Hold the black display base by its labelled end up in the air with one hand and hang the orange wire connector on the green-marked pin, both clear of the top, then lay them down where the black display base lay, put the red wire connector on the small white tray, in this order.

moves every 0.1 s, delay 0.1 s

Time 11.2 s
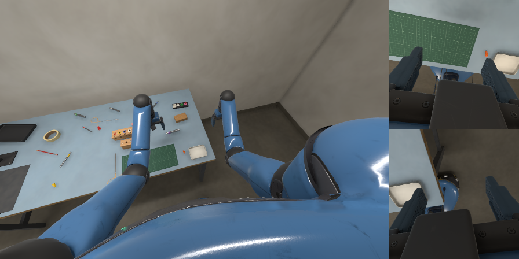C556 R544685384500600500596500527094e547642306 L442672362500600500596500527094e444637286

hold
B501501498
B505503492
L500500500 B510506483
B514510475
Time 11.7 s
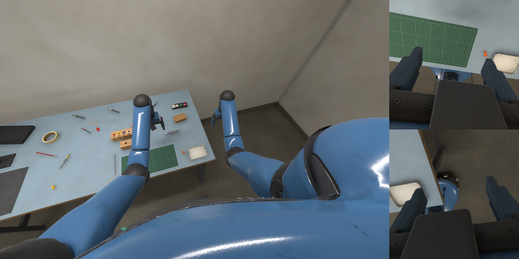C556 R543685385500600500596500527094e547642307 L442671362500600500596500527094e443637286

B518513468
B523514462
B526516455
B528518451
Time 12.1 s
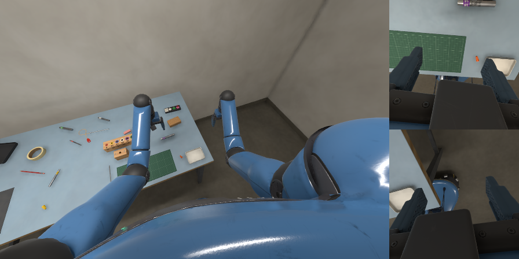C556 R544685384500600500596500527094e547642306 L442672362500600500596500527094e444637284

B531520447
B533520444
B533520442
B533520443
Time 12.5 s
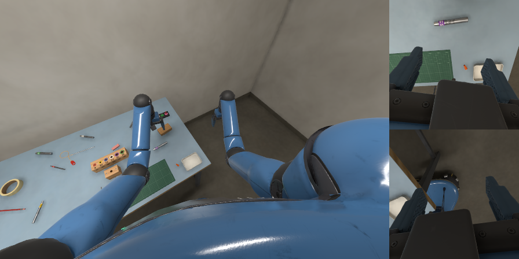C556 R544685384500600500596500527094e547642306 L442672362500600500596500527094e444637283

B532520445
B531519447
B529518451
R501499499 B526517455
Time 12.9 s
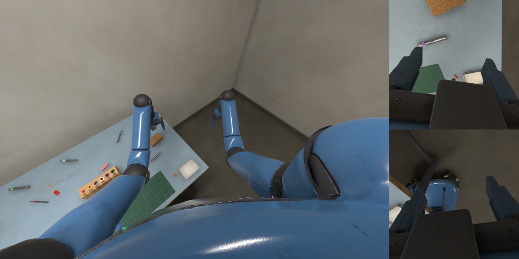C556 R544686384500600500596500527094e547642306 L442672362500600500596500527094e444637285

B522514461
B518512468
B514509476
B509506483
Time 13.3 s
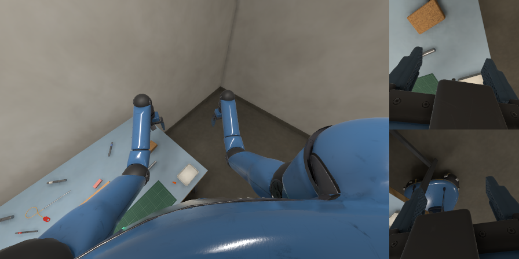C556 R544686384500600500596500527094e548642305 L442672362500600500596500527094e444636284

B504503491
hold
hold
hold
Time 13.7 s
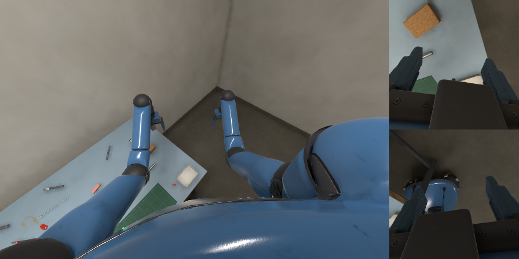C556 R544686384500600500596500527094e547642306 L442672362500600500596500527094e444637285

hold
hold
R485500484500494500460 L489502502502506499476
R471500466501489501460 L478504503503512497500
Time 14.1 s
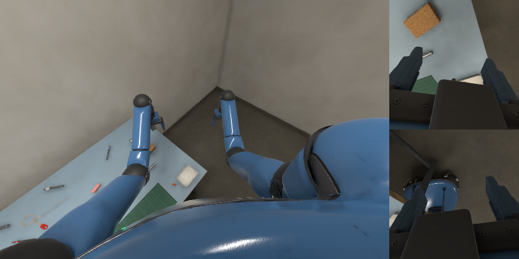C556 R543685383500600500596500528094e547642305 L442672362501600500597499525094e444637285

R465500458502487501460 L472504502504513496500
R464499458503487501500 L471503502505513497500
R464499459504487502472 L471504502505513498500
R465499460503487502500 L472504504505514498500
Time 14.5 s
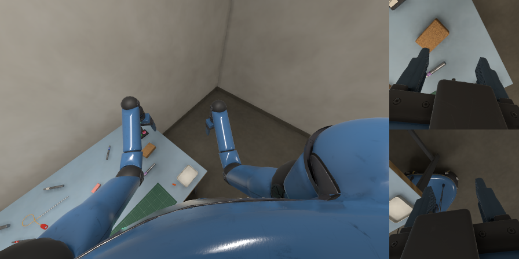C556 R528685366498600504589500546057e544649291 L430674364506600506600494505070e439637285

R465500460502487502500 L473504504505514498500
R465500460502487502500 L473504505505513498500
R465499459501487502500 L472503504505513498500
R464499458501487502500 L471503503506513498500
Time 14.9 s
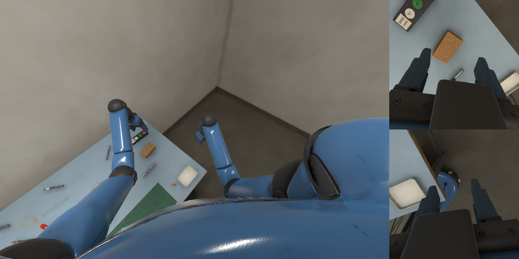C556 R510685346494600508576499565050e544654272 L415676366512598512598490481070e430636283

R463499458501487501500 L471504502506513499500
R464499459500487501500 L472503503506513499500
R465499459499487501500 L473503504506513499500
R465500459499487501500 L472504504506512499500
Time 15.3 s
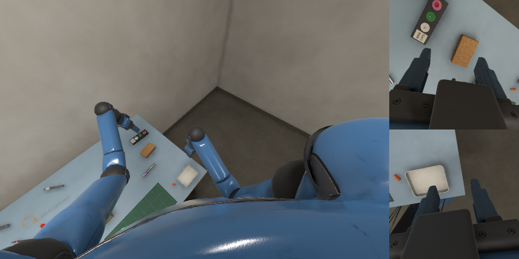C556 R496684330492599508564499577050e545654266 L404677367517597517592490463070e425635284

R465501459499487501500 L472505504506512499500
R464501459499487500500 L472505504507513500500
R464502459499487500500 L473507503507513500500
R465504459499487499500 L475509503507512500500
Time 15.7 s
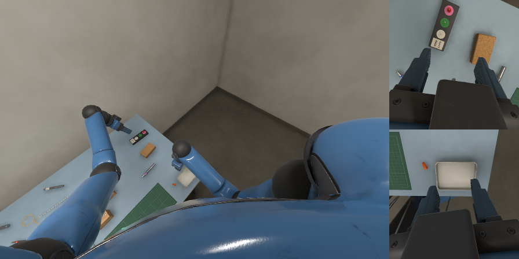C556 R480685311491599506547499588050e546654263 L392680369522595523583494445070e417632285

R470510464498487498500 L481513502507511500500
R476514471498489498500 L487515501506510500500
R486510484499494499500 L494510501
R495503495 L498502501501501501500
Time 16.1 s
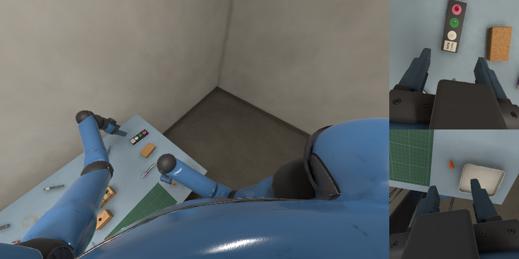C556 R469689297493600503531499595050e543654263 L385686369527592527573499432070e412628286

hold
hold
hold
hold
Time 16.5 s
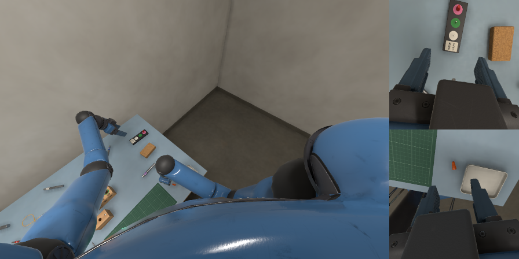C556 R468689297493600503531500595050e542654263 L384686370526592528573500432070e411628286

R500502500 L500502499
R500507500e500507500 L500507500e500508500
R500515500e500516500 L500514500e500516500
R500521500e500521500 L501521500e500520500
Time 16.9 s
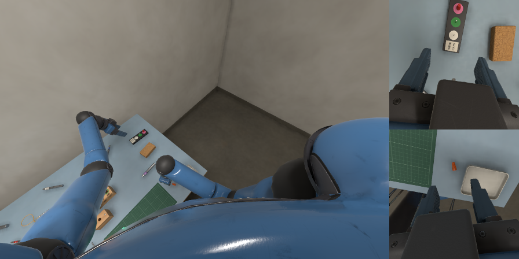C556 R468690297493600502531500595050e542654264 L384686370526592528573500432070e411628286

R500525500e501521500 L500526500e500520500
R500524500e501520500 L500525500e499520500
R500521500e500520500 L500520500e500520500
R500519500e500520500 L500518500e500520500
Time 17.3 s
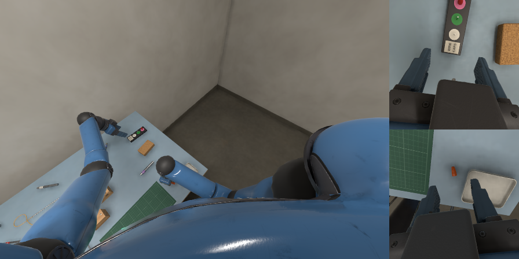C556 R468691297493600502531500595050e542653263 L384688370526592528573500432070e411627285

R500519500e500520500 L500519500e500520500
R500518500e500520500 L500518500e500520500
R500519500e500520500 L500519500e500520500
R500517500e499520500 L500517500e500520499
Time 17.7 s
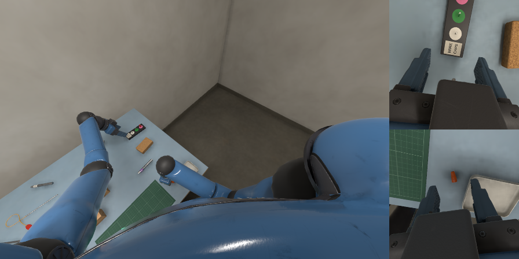C556 R468691297493600502531500595050e542654263 L384687370526592528573500432070e411628286

R500511500e498517501 L500511499e500518499
L500503499
hold
hold
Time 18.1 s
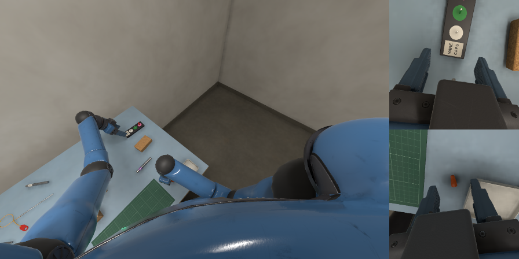C556 R468689297493600503531500595050e542654263 L384686370526592528573500432070e411628285

hold
hold
R500510498500499500478 L504512505500501500496
R500519497500498500500 L508522509
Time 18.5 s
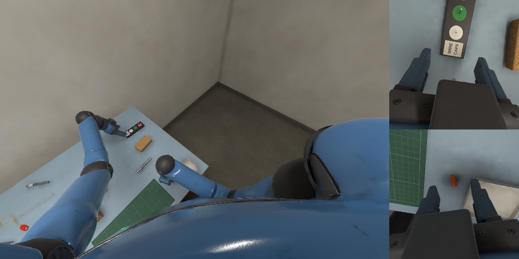C556 R468690297493600503531500595050e542654264 L384686370526592528573500432070e411628286

R500520498 L507524507
R501517500 L503521503501500500500
R501514500 L501517501
R500511499 L500514499
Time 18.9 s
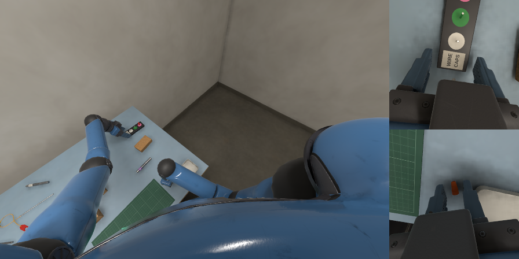C556 R468699296493600502529500596028e544654262 L387697372527592528572500431066e411625289

R500507499 L499508499
R500502500
hold
R500499500500499500472 L500500500500500500460
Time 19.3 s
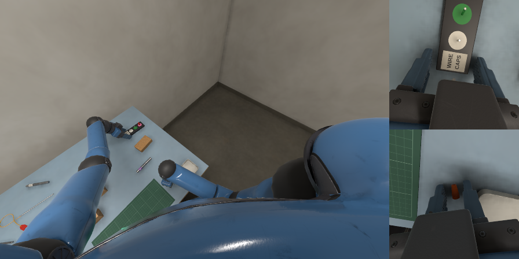C556 R468701296493600502529500596028e544654262 L387699372527592528572500431066e411624290

L500500500500500500460
L500499500500500500460
hold
R500500500 L501500500500500500460
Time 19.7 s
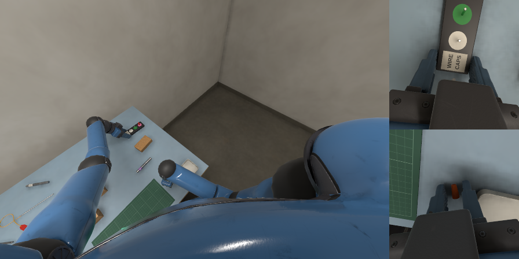C556 R468701296493600502528500596011e544654262 L387699372527592528572500431050e411624290

L501500500500500500490
L500500499500500500490
L500500499500500500490
L500500500
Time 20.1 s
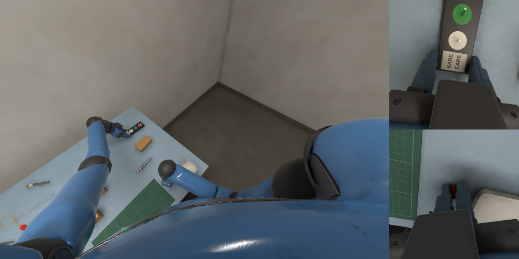C556 R468701296493600502528500596011e544654262 L387699372527592528572500431049e411624289

hold
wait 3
R495483507501501505500 L500495500
R489466515503501510500 L500490500
R483464525505500514500 L501486500500500499500
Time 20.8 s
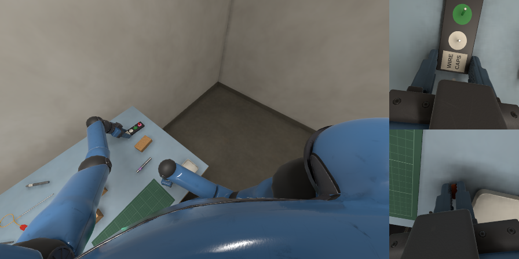C556 R467698297490599503529500596011e544654262 L387699372527592528572500431049e411625289

R478469534506500516500 L501484499500499498500
R474472539506500518500 L502482499499498497500
R472474541506500518500 L504481499499498497500
R473475542507500518500 L506479499500498497500
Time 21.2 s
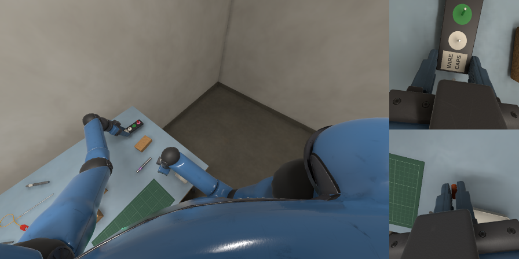C556 R458684311467594510529500596011e541654265 L387692372528592528573498432049e411626288

R473476542507500519500 L508479498500498496500
R473477541506501519500 L510480498499498496500
R472476541506501518500 L511480497499498496500
R472477542507500518500 L512481497499498496500
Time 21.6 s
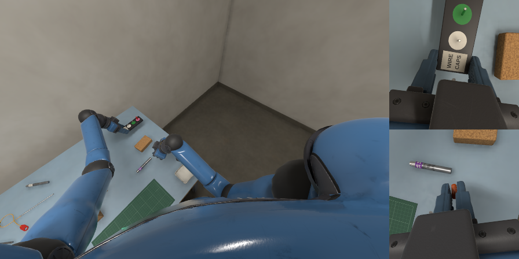C556 R444672332440578520530499595011e536653272 L391682371532590528576493435049e413629286

R472478542507500519500 L512482497499498496500
R472479542506501519500 L512483498499499496500
R472479542506501519500 L511483498500499497500
R472481541506500518500 L509485498500498497500
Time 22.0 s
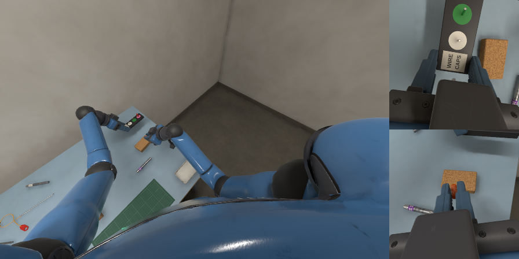C556 R433663349423559526530498595011e532651278 L396675370536589527577488437049e414630285

R471482541506500518500 L508486497499498496500
R470483541506500519500 L507488498499498496500
R471485540506500518500 L506490499499498497500
R474489534506500517500 L504494499
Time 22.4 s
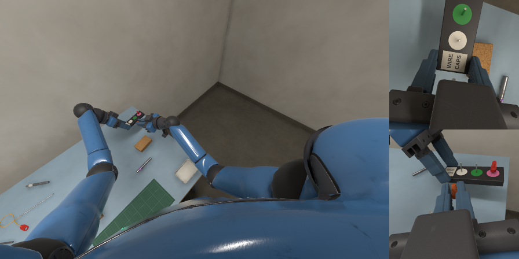C556 R420655367410533529530498595011e524646289 L399669369539588527578484439049e415631284

R478493528505501516500 L501497499500500499500
R481499522504501514500
R484504514504500512500
R488506509503501510500
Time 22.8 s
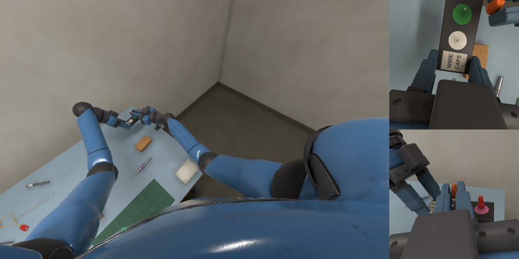C556 R409652381405506531531498595011e514636302 L400668369540587527578482440049e415631284

R494504504502501505500
hold
R500500499
hold
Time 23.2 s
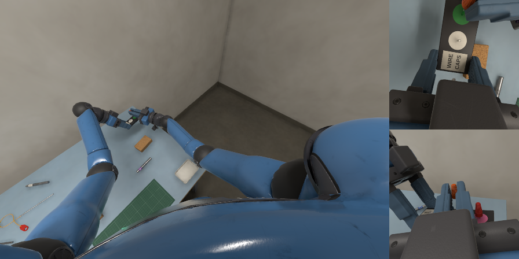C556 R407653383405499532532497595011e512633305 L400668369540587527578482440049e415631284

hold
R501504500499500500500
R502509500
R502510499
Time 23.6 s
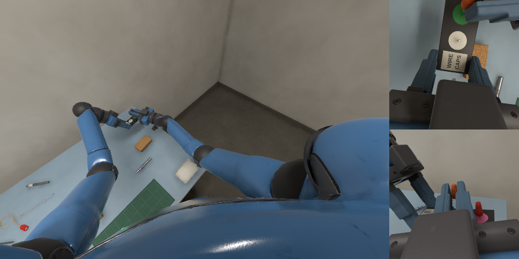C556 R407655383405499532532498595011e512633305 L400668369540587527578482440049e415631285

R502510499
R502509499
R502507499500500500510
R501504500500500500508
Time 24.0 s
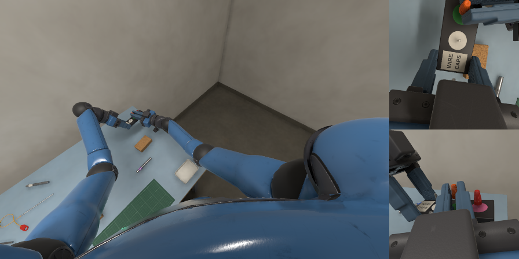C556 R408659383405499532532498595011e511632306 L400668369540587527578482440049e415631285

hold
L500499500501500499500
hold
hold
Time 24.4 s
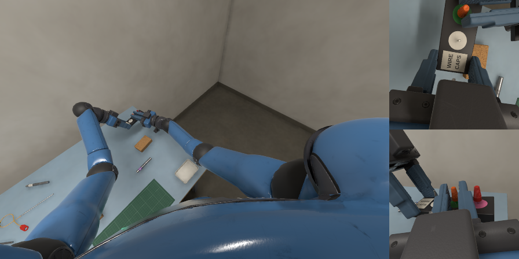C556 R408660383405499532532498595019e511632306 L400668369541587527578482440049e415631284

hold
hold
R510497496
R520493494
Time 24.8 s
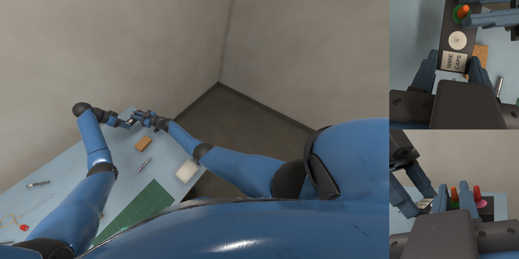C556 R408660383405499532532498595019e511632306 L400668369541587528578482440049e415631284

R527492499
R529491506 L499501500
R525494515 L490516502501502503500
R518497520 L481532505502503506500
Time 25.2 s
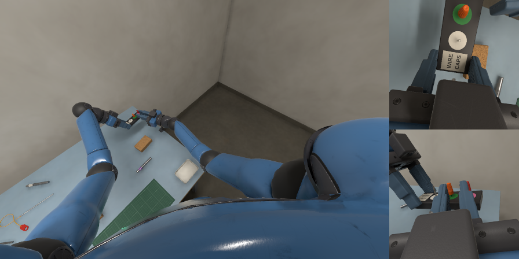C556 R419657383405499532532498595019e520639301 L400668369541587528578482440049e415631285

R509499514 L476539506502504507500
L475541506502504507500
L481537504503504507500
L487530502503503507500
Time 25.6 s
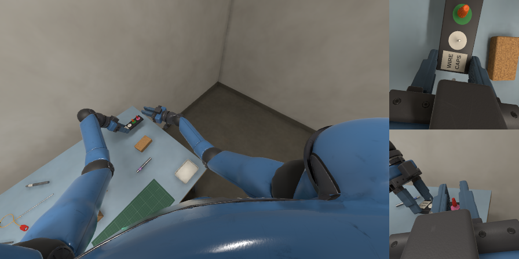C556 R424656388405499532532498595019e521638304 L390687372534590527575492435049e411626287

L493523501502503506500
L498518500501503505500
L500514500
L500511500500500501517
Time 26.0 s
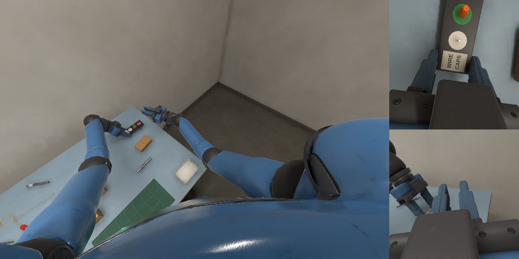C556 R424656388405499532532498595019e521638304 L387697372527592528573499431049e411625289

hold
hold
L500500499
hold
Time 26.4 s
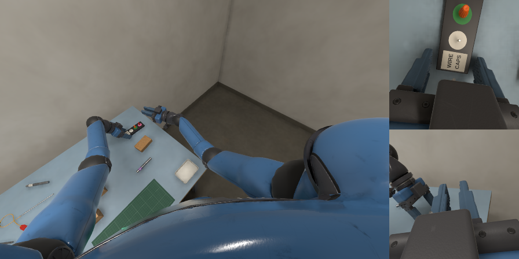C556 R424656388405499532532498595019e521638304 L387699372527592528573500431066e411624290

hold
hold
L502480502501498500500
L506463506502496499460
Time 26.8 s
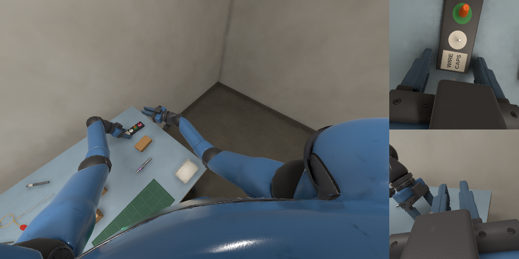C556 R424656388405499532532498595019e521638304 L387699372527592528573499432066e411624289

L519466517504493497460
L530476529505489496460
L533484532506488496461
L530487530506489495500
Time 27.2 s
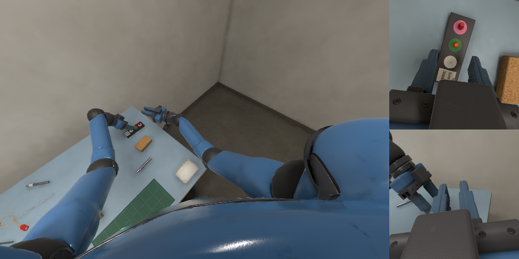C556 R424656389405499532532498595019e521638304 L396685382526589537581501442042e416628288

L518493518504493496500
L506497505
L500499499
hold
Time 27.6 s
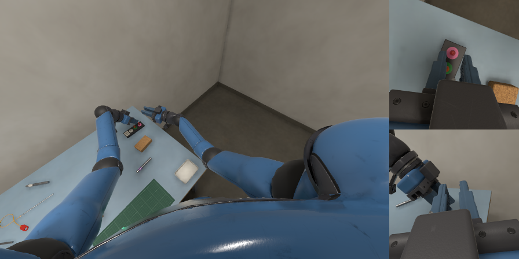C556 R424656388405499532532498595019e521638304 L402683388526586544586500449025e420629289

hold
hold
L505508507
L508516513
